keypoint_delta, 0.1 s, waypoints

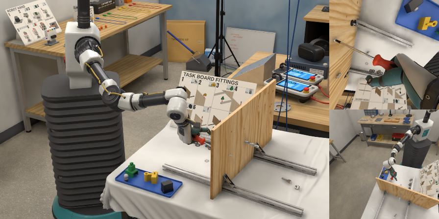R 122 948 1689, 67 39 63, -38 91 -15, 0, tips 53 16 119, 18 28 75, 5 35 69, -10 36 63, -24 37 53. Base. Camera 1853, -1 44 90, 100 3 0

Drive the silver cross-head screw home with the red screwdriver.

R495512497514457499521451506t500500500i500500500m501502496r502501492l502501500 B500500500
